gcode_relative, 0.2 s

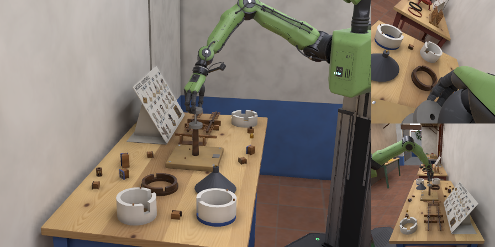R 563 -375 1029, 0 0 -100, 94 35 0, 48, tips 15 14 124, 25 76 126, 5 78 125, -10 43 56. Base. Camera 1773 1092 1643, -58 -74 -34, -78 62 0

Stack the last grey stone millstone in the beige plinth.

G91 G1 X0.3 Y0.3 Z-2.7 A0.1 B0.0 C-0.9 S33.1
